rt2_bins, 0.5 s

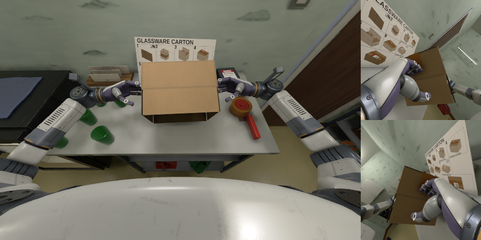R 481 -165 201, -58 82 -5, 81 58 5, 69, tips 15 5 125, 20 88 125, 4 91 125, -13 89 122, -27 87 110. L 463 171 202, -48 -88 -4, -88 48 -5, 69, tips 15 -5 125, 20 -87 126, 4 -90 125, -12 -89 122, -28 -90 108. Base. Head 0 57. Camera 120 0 556, 54 0 -84, 0 -100 0

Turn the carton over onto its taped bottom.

0 129 130 127 115 192 103 53 128 128 128 128 128 128 128 126 128 128 128 128 128 128 128 133 126 127 134 193 145 53 128 128 128 128 128 128 128 129 128 128 128 128 128 128 128 128 128 128 128 128
